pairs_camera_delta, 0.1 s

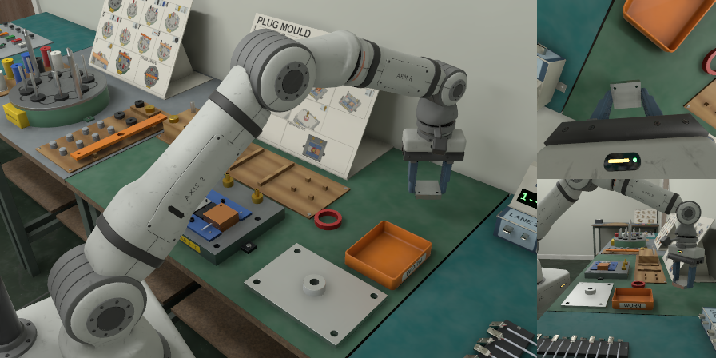R 318 14 1129, 4 83 56, -100 -1 9, 50. Camera 729, -4 -83 -56

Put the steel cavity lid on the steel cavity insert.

position x=-62 y=-9 z=-3 rotation rx=-0.8 ry=-14.6 rz=-9.7 grip=-10
